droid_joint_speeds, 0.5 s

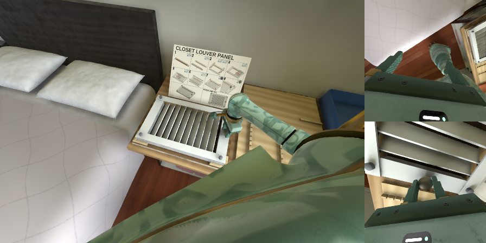R joints -3 38 -8 95 68 -101 -32, 324 -402 860, 0 0 -100, 96 -29 0, 34. L joints 113 -22 79 95 -62 -135 -28, 392 413 1369, 0 0 -100, 0 -100 0, 110. Torso joints 491. Base. Head -28 56. Camera 88 -34 1516, 49 -26 -83, -47 -88 0

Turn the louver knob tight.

[-0.02, -0.29, 0.31, 0.00, -0.14, -0.25, 1.83, 0.74, 0.00, 0.00, 0.00, 0.00, 0.00, 0.00, 0.00, 0.00, -0.001, 0.000, 0.000, 0.000, 0.00, 0.00]
